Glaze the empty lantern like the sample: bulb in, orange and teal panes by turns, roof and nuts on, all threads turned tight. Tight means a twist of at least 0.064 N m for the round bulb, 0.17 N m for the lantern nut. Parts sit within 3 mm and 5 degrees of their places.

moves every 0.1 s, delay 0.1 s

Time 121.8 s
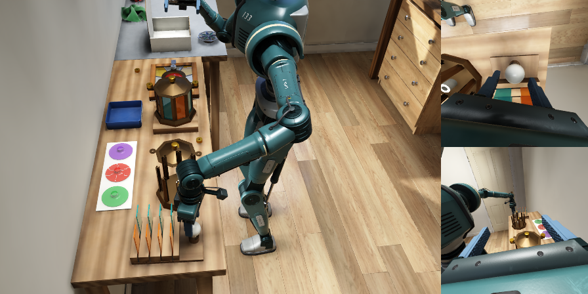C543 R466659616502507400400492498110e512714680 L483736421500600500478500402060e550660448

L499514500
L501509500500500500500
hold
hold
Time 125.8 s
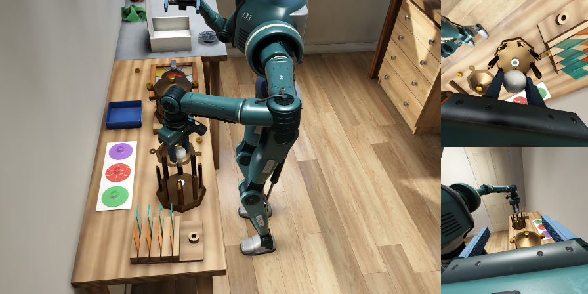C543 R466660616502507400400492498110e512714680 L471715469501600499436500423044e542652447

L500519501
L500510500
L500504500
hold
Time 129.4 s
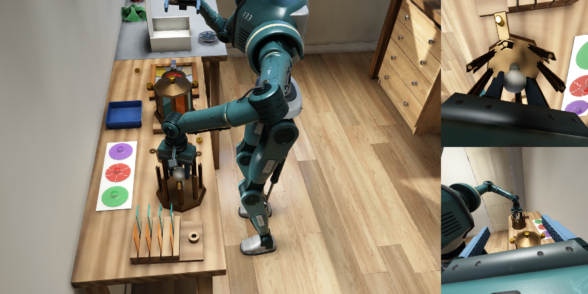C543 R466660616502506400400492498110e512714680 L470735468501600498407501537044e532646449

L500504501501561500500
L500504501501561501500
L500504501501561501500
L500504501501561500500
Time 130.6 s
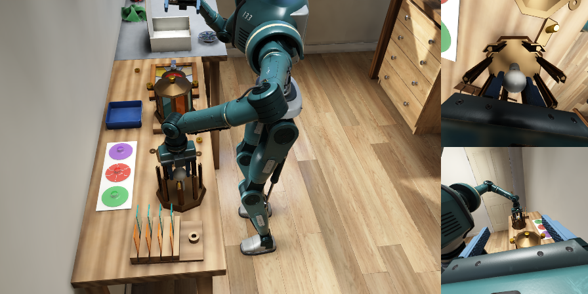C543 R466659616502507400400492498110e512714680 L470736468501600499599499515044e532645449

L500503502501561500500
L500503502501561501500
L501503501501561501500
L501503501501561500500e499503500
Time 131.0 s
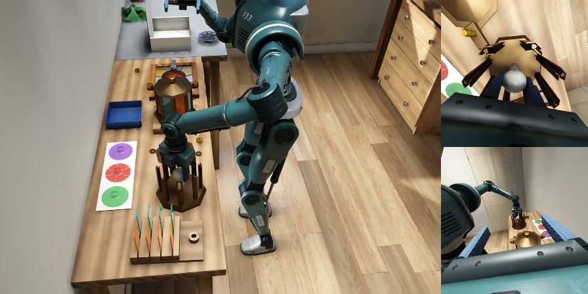C543 R466659616502507400400492498110e512714680 L470736468501600498575498434044e532645449

L501503502500559500500
L501503501501551500500
L501503501501540500500
L501503501501523500500
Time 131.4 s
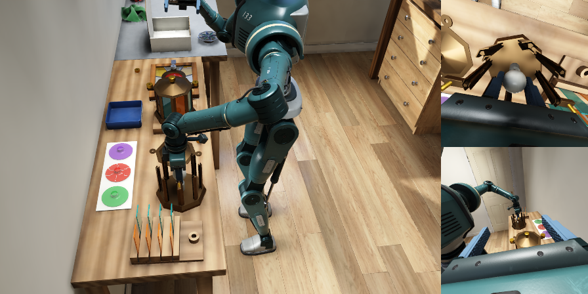C543 R466659616502507400400492498110e512714680 L470736468500600499504499400044e532645449

L501503501500509500500
hold
hold
L501503501501500499508
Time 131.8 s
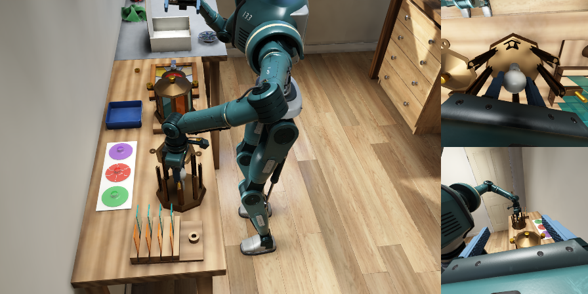C543 R466659616502507400400492498110e512714680 L470736468500600498483498401044e532645449

hold
hold
hold
L500500500500497500500
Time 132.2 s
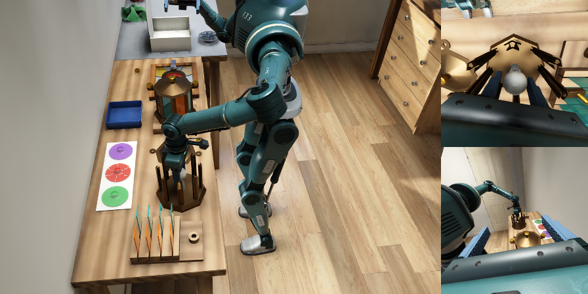C543 R466660616502506400400492498110e512714680 L470737468501600499483499401052e531645449

L500500500500481500500
L500500500500463500500
L500500500500450500500e503503499
L500500500500444500500
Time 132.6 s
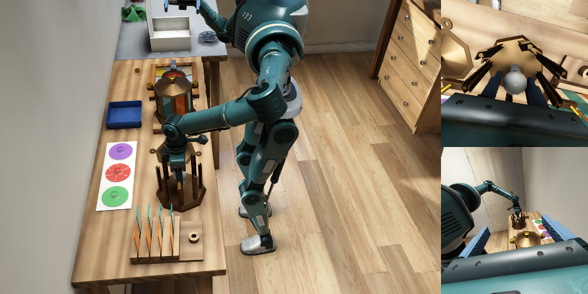C543 R466659616502507400400492498110e512714680 L470737468501600499518499402052e531645449

L500500500500442500500
L499499500500441499500
L500500500500441499500e499502500
L500500500500441500500
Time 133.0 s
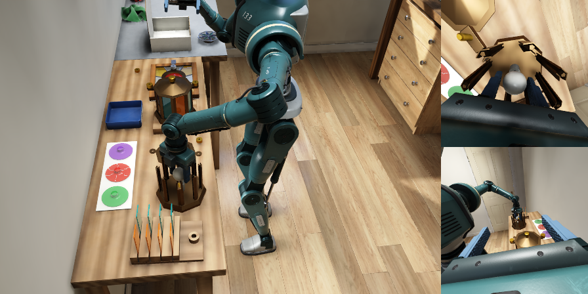C543 R466659616502507400400492498110e512714680 L470736468501600499585499448052e532645449

L501500500500441500500
L500500500500441500500
L499500500500441499500
L500500500500441499500
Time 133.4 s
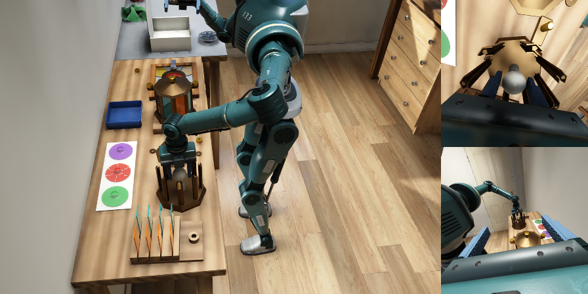C543 R466659616502507400400492498110e512714680 L470737468501600499595500530052e532646449

L500500500500441500500e500503500
L500500500500441500500
L500500500500441499500
L500500500500441499500
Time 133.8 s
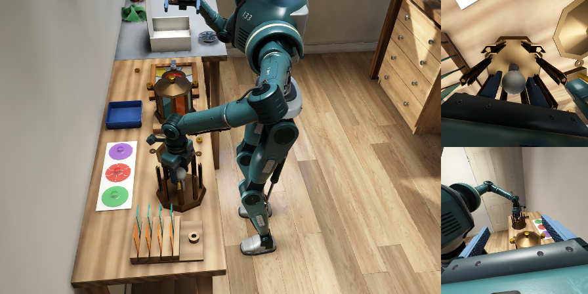C543 R466660616502507400400492498110e512714680 L470737468501600500540500591052e532646449

L500500500499442500500e500502500
L500500500499442500500
L500500500500441500500
L500500500500442500500
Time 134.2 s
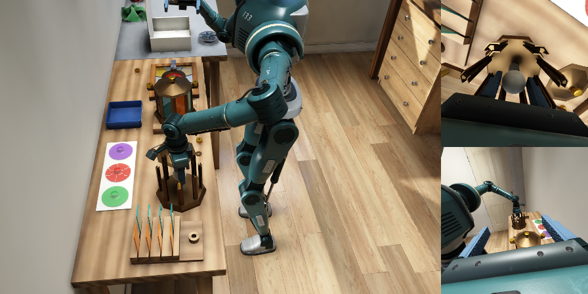C543 R466659616502507400400492498110e512714680 L470736468501600499458501591052e532646449

L500500500500450499500
L500499500500460499500e502502499
L500499500500473500500
L500501499500483500497
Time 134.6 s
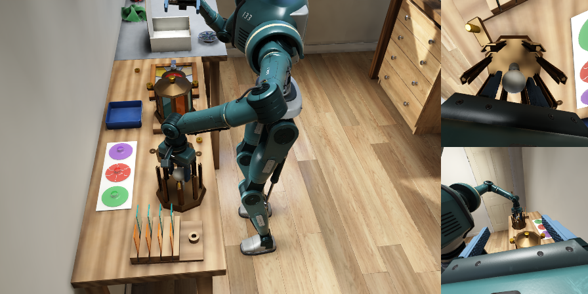C543 R466659616502507400400492498110e512714680 L470736468501600499411501545052e532645449

L500501500500492500500
L500500500500498500497
hold
L500500500500500500497
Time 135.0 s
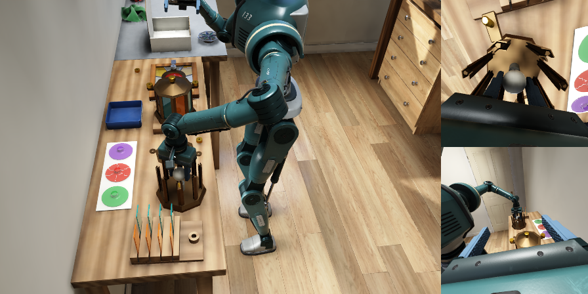C543 R466660616502507400400492498110e512714680 L470736468501600499407501536045e532646449

hold
L499500500500500500497
hold
L500500500500503500497
L500500500500519500500
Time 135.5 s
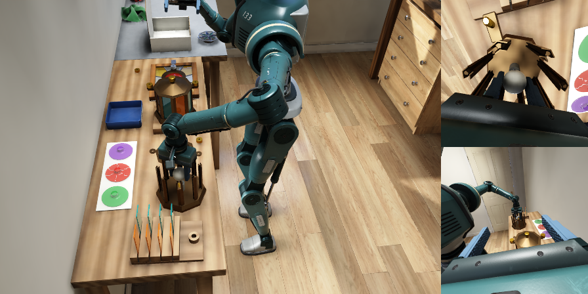C543 R466659616502507400400492498110e512714680 L470736468501600499407501536043e532646449

L500500500500538500497
L499500500500551500500
L499500500500557501500
L499500500500560501500
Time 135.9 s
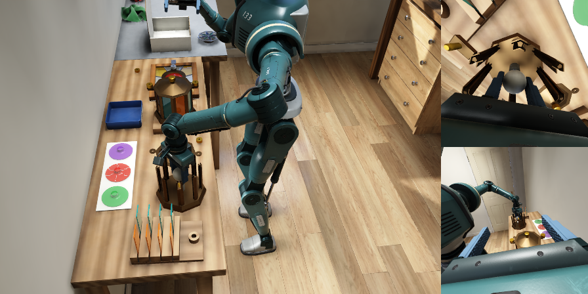C543 R466659616502507400400492498110e512714680 L470736468501600499441502580043e532645449

L499500500500561500500e500501500
L499500501501560500500
L499500501501560501500
L499500501501560501500
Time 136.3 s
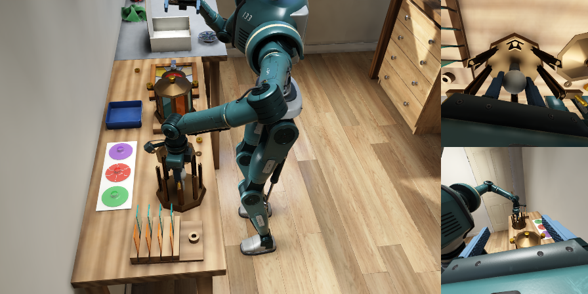C543 R466659616502507400400492498110e512715680 L470736468501600499523501597043e532646449

L499500501501560501500
L499500501500560500500e499502500
L499500501500561500500
L499500501501561501500
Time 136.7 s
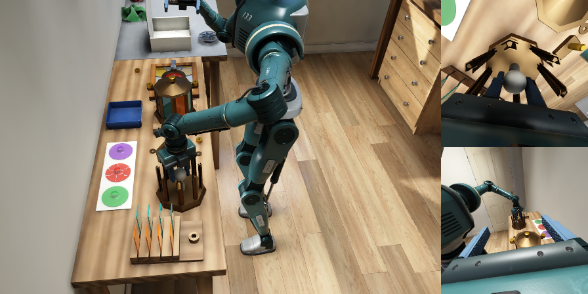C543 R466659616502507400400492498110e512714680 L470737468501600498589500545043e532645449

L499500501501560501500
L500500501501560500500
L500501501500560500500
L500501501500560501500e502503499
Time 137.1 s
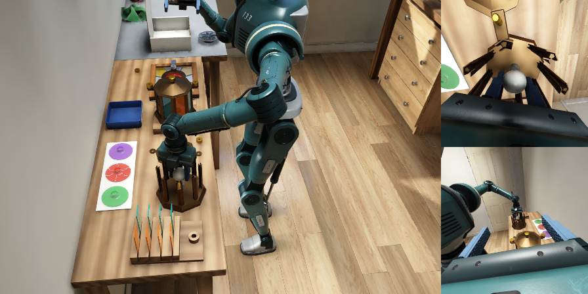C543 R466659616502507400400492498110e512714680 L470737468501600499592498461043e531645449

L500501501501560501500
L500501501501561500500
L500501501500559500500
L500500501501550501500
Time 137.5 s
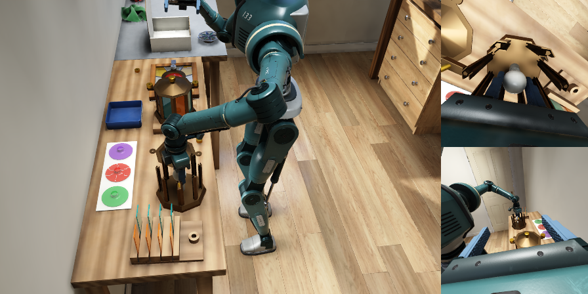C543 R466659616502507400400492498110e512714680 L470737468501600499540498408043e531645449

L500500501501539500500
L500500501500523500500
hold
hold
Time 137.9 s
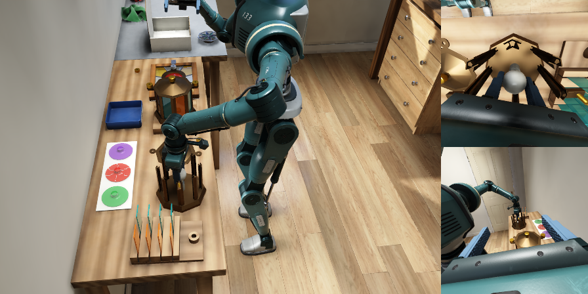C543 R466660616502507400400492498110e512714680 L470737468501600499484499401043e531645449

hold
L500500501500500500509
hold
hold
hold
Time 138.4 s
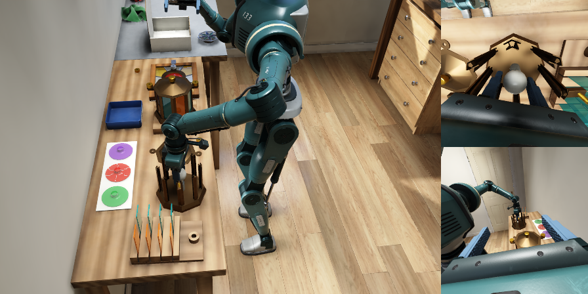C543 R466660616502507400400492498110e512714680 L470737468501600499482499402052e531645449

L500500499500489500500e503504499
L500500499500471500500
L500501500500456500500
L500500500500447500500
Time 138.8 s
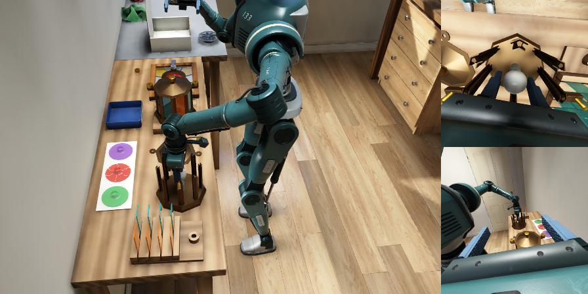C543 R466660616502507400400492498110e512714680 L470737468501600499501499400052e532646449

L500500500500442500500
L500500500500441500500e500501500
L500500500500441499500
L500500500500441499500
